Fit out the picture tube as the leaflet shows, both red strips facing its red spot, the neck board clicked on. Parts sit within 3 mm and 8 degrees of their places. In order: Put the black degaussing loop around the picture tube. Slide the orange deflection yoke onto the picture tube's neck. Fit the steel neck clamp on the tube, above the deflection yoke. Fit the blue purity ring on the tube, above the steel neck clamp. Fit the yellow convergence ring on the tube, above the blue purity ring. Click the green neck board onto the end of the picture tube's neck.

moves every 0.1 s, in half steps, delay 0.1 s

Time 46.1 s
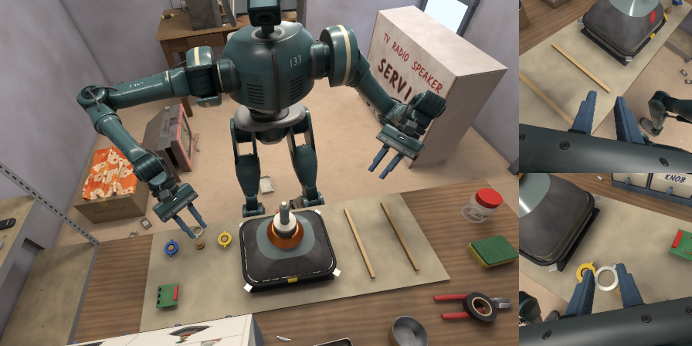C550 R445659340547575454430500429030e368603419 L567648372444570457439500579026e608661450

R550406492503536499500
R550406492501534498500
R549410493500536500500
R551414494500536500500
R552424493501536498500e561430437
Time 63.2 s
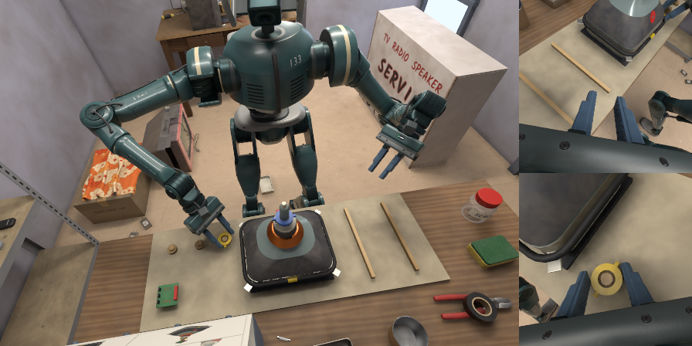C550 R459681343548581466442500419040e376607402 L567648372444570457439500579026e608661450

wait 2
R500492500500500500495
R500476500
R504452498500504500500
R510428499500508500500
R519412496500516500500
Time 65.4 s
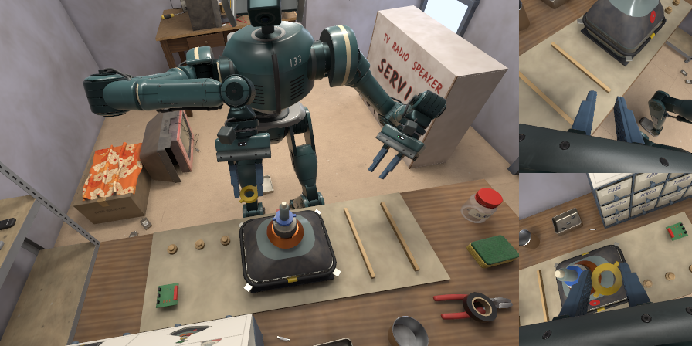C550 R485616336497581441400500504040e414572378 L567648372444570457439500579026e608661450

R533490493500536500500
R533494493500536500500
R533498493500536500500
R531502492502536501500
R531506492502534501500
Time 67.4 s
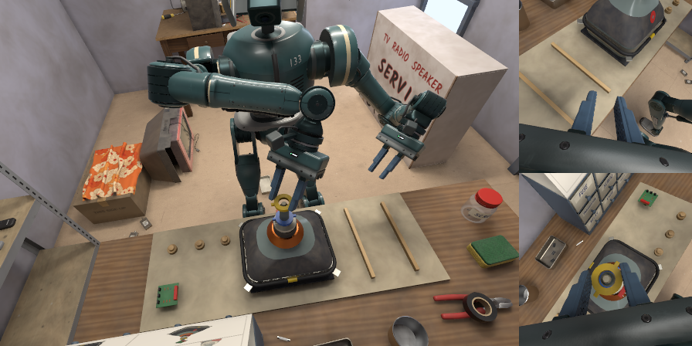C550 R501620331465581452419500559040e447569374 L567648372444570457439500579026e608661450

R498528499
R498536499
R500538500
R502530501
R500522500
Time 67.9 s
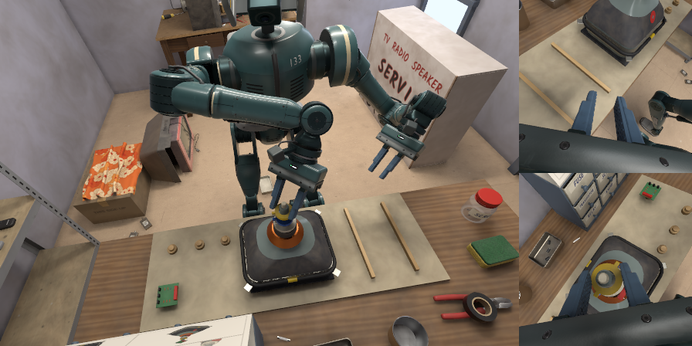C550 R501629331466581452419500559040e447573372 L567648372444570457439500579026e608661450

R500516500
R500510500500500500517
R500504500
hold
hold
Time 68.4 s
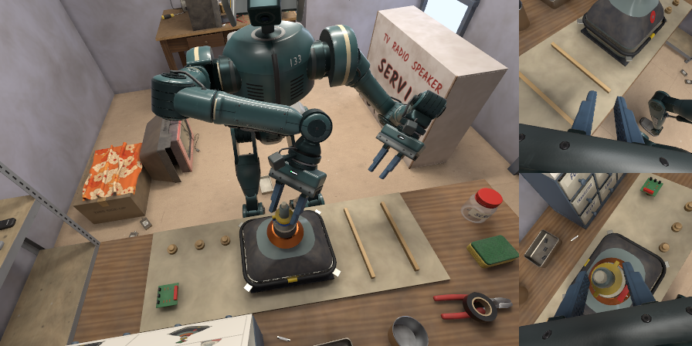C550 R501632331466581452419500559056e447574372 L567648372444570457439500579026e608661450

hold
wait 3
R507486507
R513470517500500500514
R515450524500498500500
R508438524499496502500
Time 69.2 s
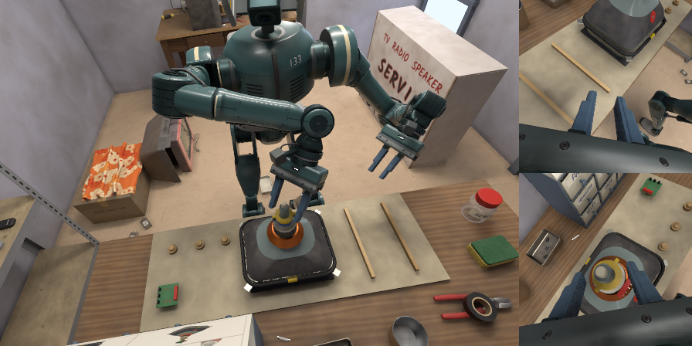C550 R502629332466581452419500559060e447573372 L567648372444570457439500579026e608661450

R483432508499492502500
R454434490499486502500
R427444473497480501500
R414460464494476501500
R404486460494476501500
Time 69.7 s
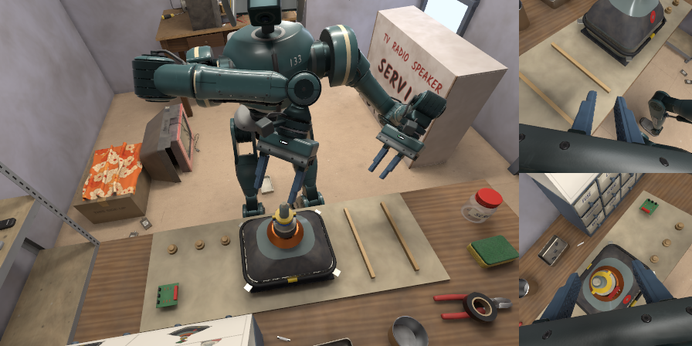C550 R492611331471579447412500548071e431565377 L567648372444570457439500579026e608661450

R404514460494476501500e393518519
R410542462494478501500e400530519
R420562466494478501500e411542517
R425574469496480502500
R427578470496482502500
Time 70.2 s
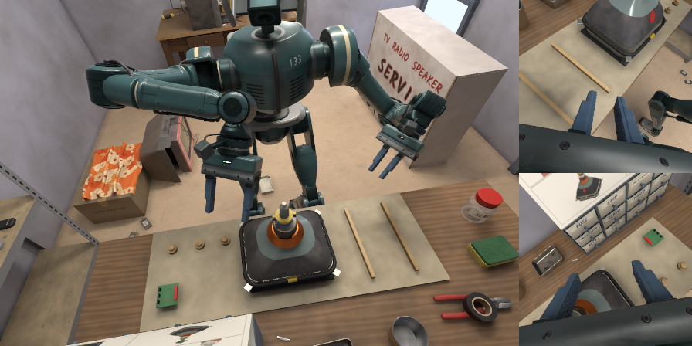C550 R468620321483577438404501528071e405574382 L567648372444570457439500579026e608661450

R428580471494482501500
R428580471496482500500
R428578471497482501500
R428578471496482502500e447544535
R428578471494482501500e453540537
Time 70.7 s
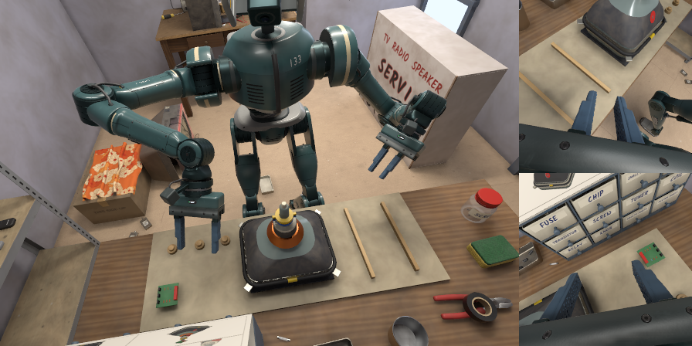C550 R451639314493575434401501512071e390586388 L567648372444570457439500579026e608661450

R428578471496482500500e459540535
R428578471496482500500
R430576472494482501500
R433572474494484501500
R440566476497486501500
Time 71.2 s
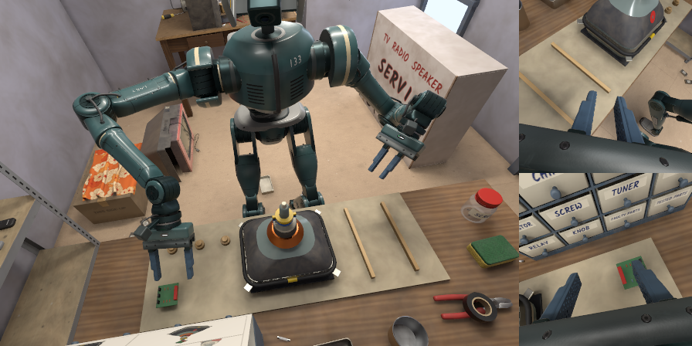C550 R430663306505572431400500493071e379599397 L567648372444570457439500579026e608661450

R455548481497488501500
R471530489497492501500
R486514496
hold
hold
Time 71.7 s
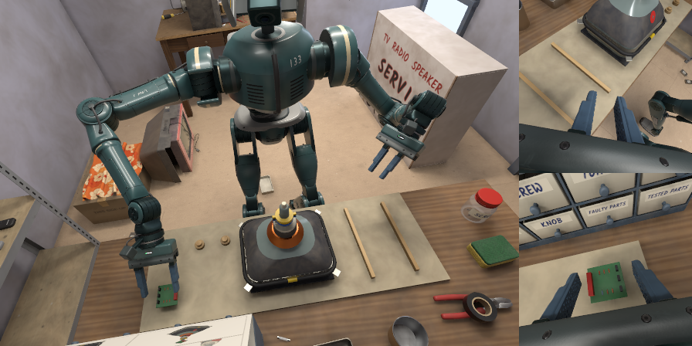C550 R422672302510571430401500485071e378602398 L567648372444570457439500579026e608661450

hold
hold
R506510499
R508522498
R506530499
R503532499
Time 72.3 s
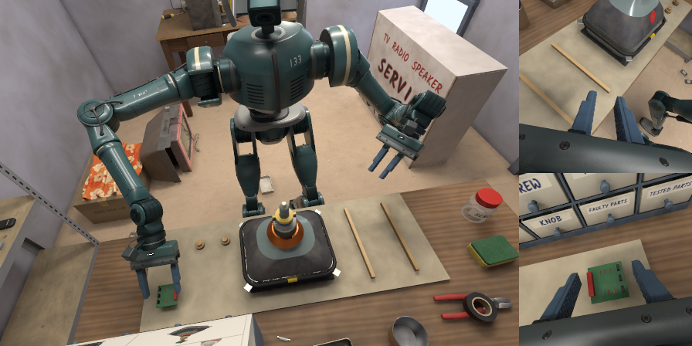C550 R423675302510571430401500485071e379603397 L567648372444570457439500579026e608661450

R502530501
R500524500500498500500
R500514500
hold
hold
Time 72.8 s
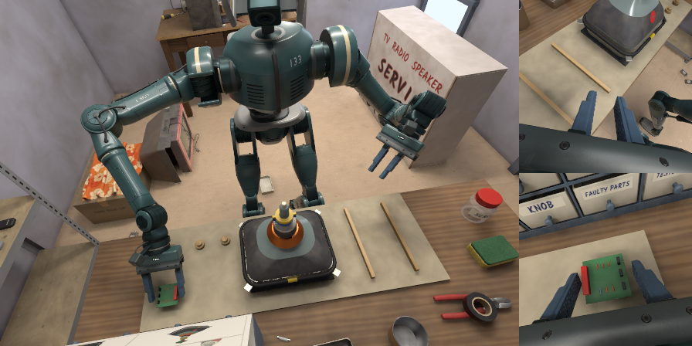C550 R423682302511571430401500484071e380606396 L567648372444570457439500579026e608661450

hold
R500500500500500500472
hold
hold
hold
hold
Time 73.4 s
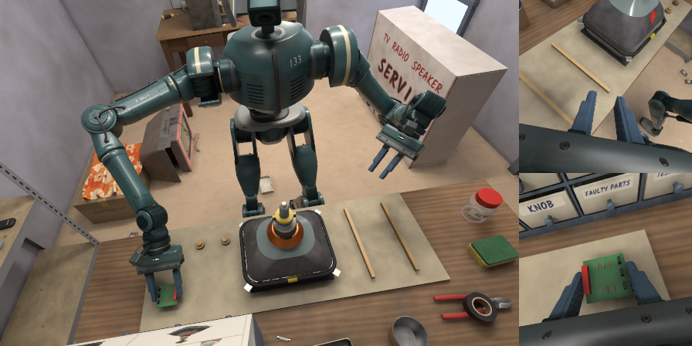C550 R423681302511571430401500484055e380606396 L567648372444570457439500579026e608661450

hold
R500490500
R500474500
R508452503500496500500
R521436508500488500500
R536432514500478500500
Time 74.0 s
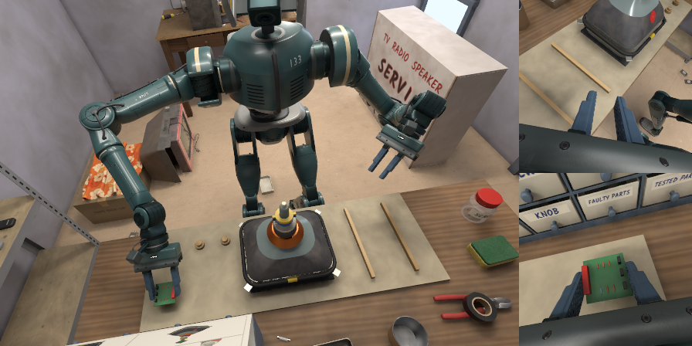C550 R424674303513571430402500482055e378602398 L567648372444570457439500579026e608661450

R550440518500468500500
R558448520499462497500
R557450522499460497500
R557450522500460500500
R562450523500460500500
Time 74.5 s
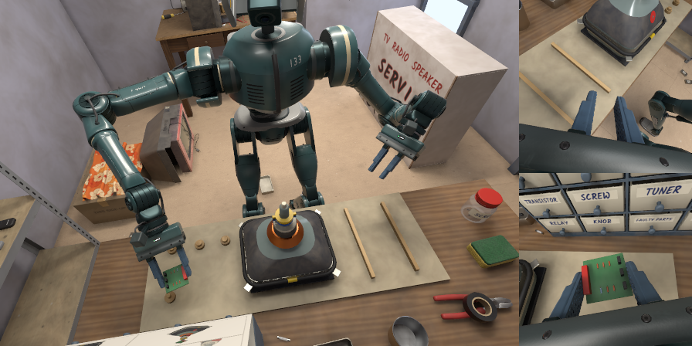C550 R438659308534571438412500453055e377597401 L567648372444570457439500579026e608661450

R562450523500460500500
R559450523500462500500
R558450525498462499500
R558450525498460499500
R558450525500460500500
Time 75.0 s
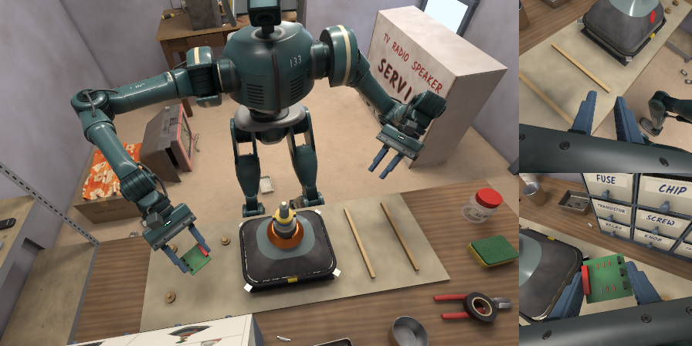C550 R452647314552571452432500427055e378596400 L567648372444570457439500579026e608661450

R559450523500460500500
R559452523500462500500
R558452525500462500500
R558450525498462499500
R556450524498462499500
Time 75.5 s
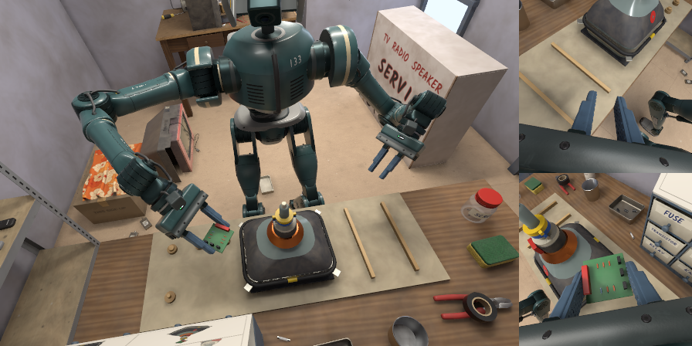C550 R467633321565571473462500407055e383594393 L567648372444570457439500579026e608661450

R556450524500460500500
R556450524500460500500
R555452525501464498500e542480467
R552454523501466498500e545476470
R540462519498472499500e542482472
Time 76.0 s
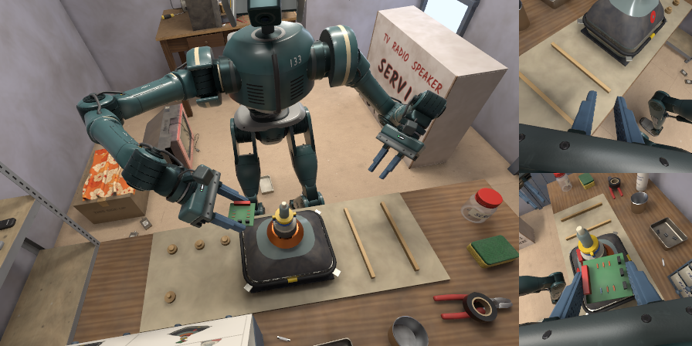C550 R483620327571571499498500400055e393590384 L567648372444570457439500579026e608661450

R529474514498480499500
R516486508500488500500
hold
hold
hold
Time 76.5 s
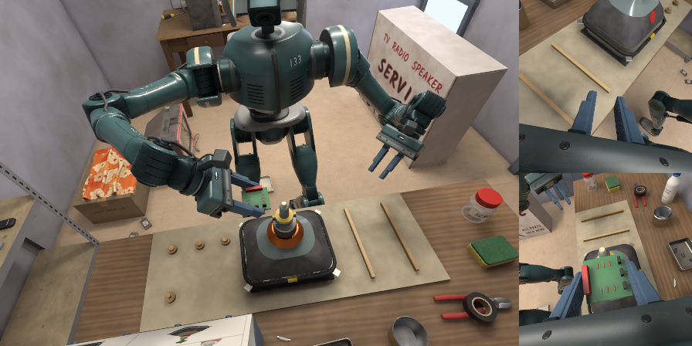C550 R489614330570571510514500401055e400587380 L567648372444570457439500579026e608661450

hold
hold
R515502502
R532502506
R550504508
R557506510500498500500
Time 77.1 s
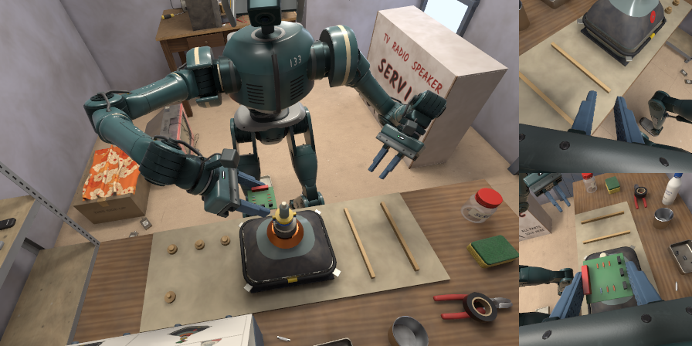C550 R495614331570571510514500401055e403587378 L567648372444570457439500579026e608661450

R550508508
R535510505
R519514503
R509518501
R504518500
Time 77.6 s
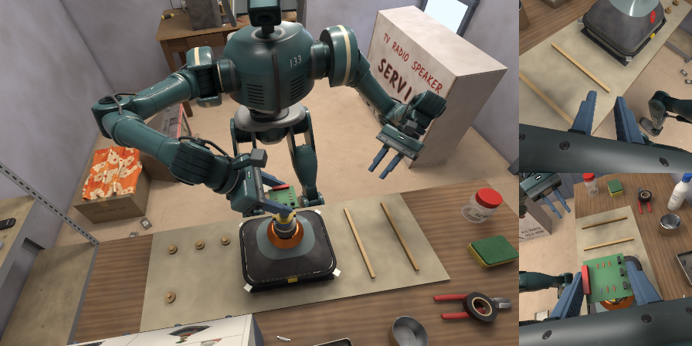C550 R504618333570571511515500401055e408587375 L567648372444570457439500579026e608661450

R500518500
R498518499
R498514499
hold
hold
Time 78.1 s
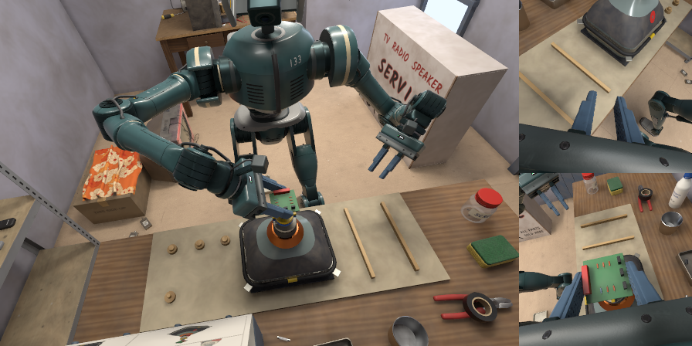C550 R504621333570570511515500401055e407589375 L567648372444570457439500579026e608661450

R500514500
R500520500
R500528500
R499534497
R499538497
R499544497
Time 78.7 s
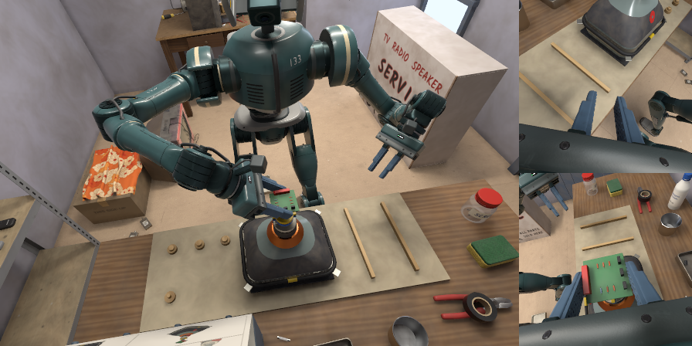C550 R504621333571570510515499401055e407590375 L567648372444570457439500579026e608661450

hold
hold
R499536497
R499528497
R499520497
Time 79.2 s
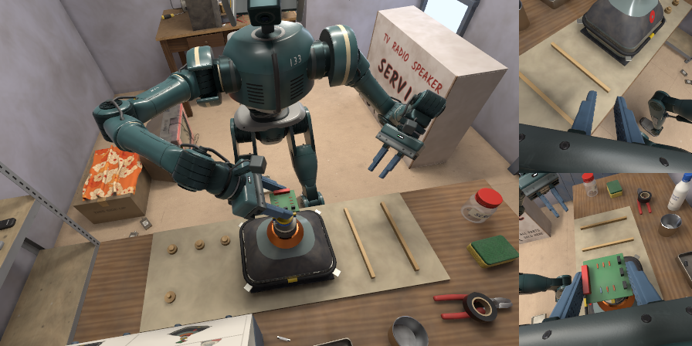C550 R504621333572569510515499401055e407590375 L567648372444570457439500579026e608661450

R499510497e504490500
R499504497
R498498499
R498496499
hold
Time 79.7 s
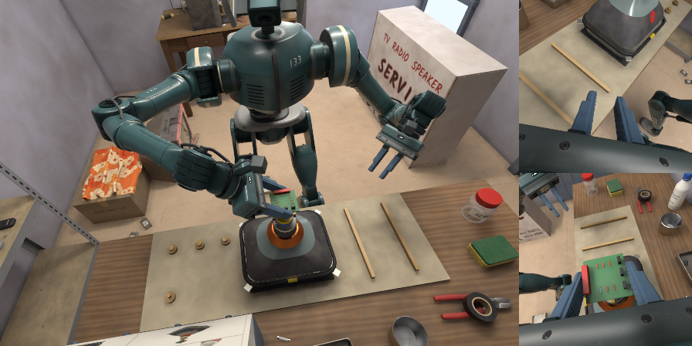C550 R504621333571569510515499401055e407589376 L567648372444570457439500579026e608661449

hold
R500500500500500500500
hold
hold
hold
R500500500500500500516
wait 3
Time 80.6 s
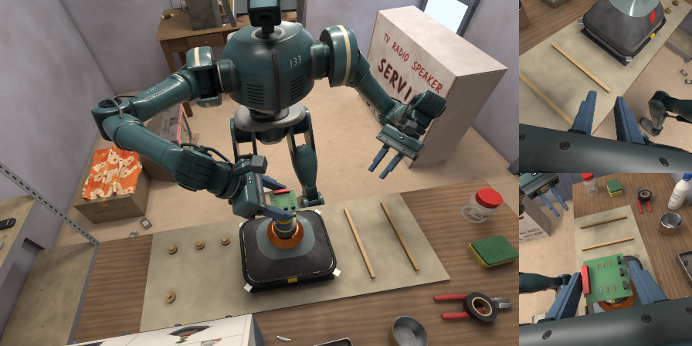C550 R504621333571570510515499401067e406589376 L567648372444570457439500579026e608661450

R496496500
R483482496501500503500
R468464494
R448446493
R434434491
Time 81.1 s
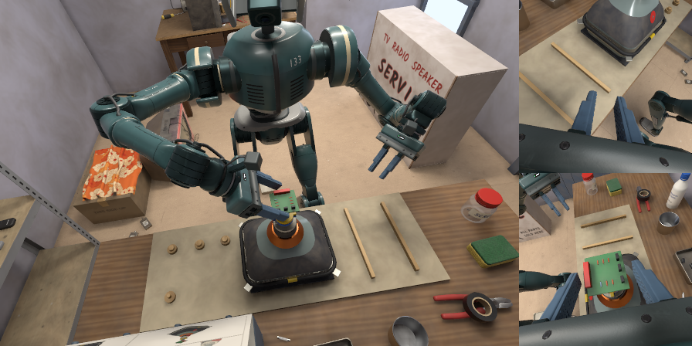C550 R499616332570570510515500401071e404586378 L567648372444570457439500579026e608661450

R430430491
R439438495
R456456495
R474474496500498500500
R489490498
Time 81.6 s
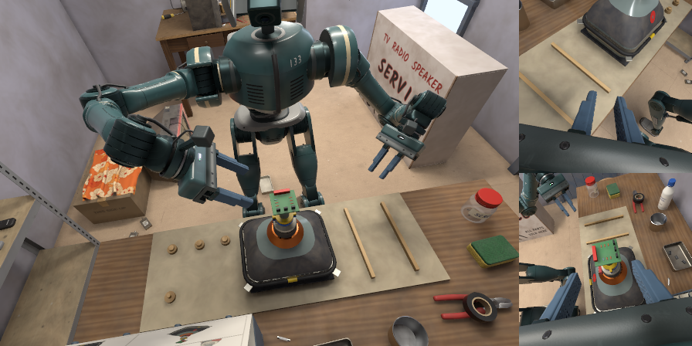C550 R484601330570571510514500401071e400583381 L567648372444570457439500579026e608661450

hold
R500500500
hold
hold
hold
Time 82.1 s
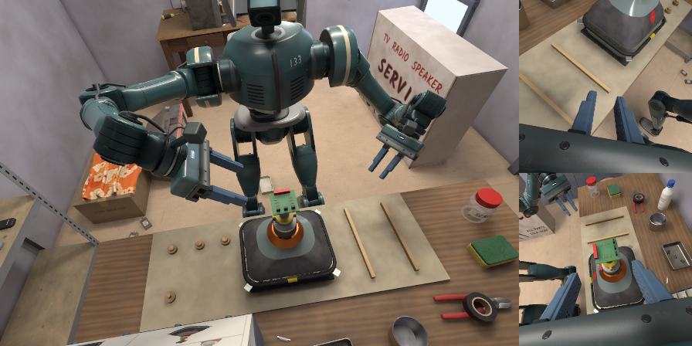C550 R483599330570571510515500401071e400583381 L567648372444570457439500579026e608661450

hold
hold
hold
hold
hold
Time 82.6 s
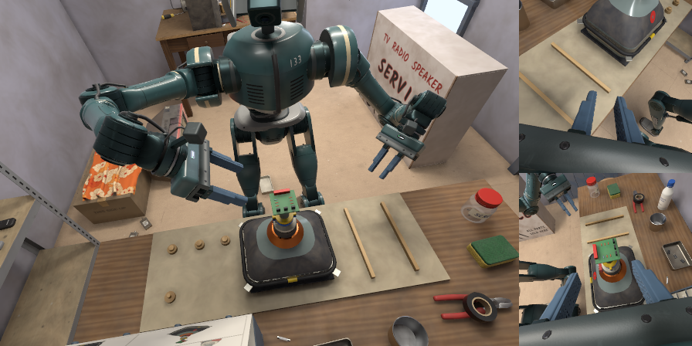C550 R483599330570571511515500401071e400583381 L567648372444570457439500579026e608661450

done
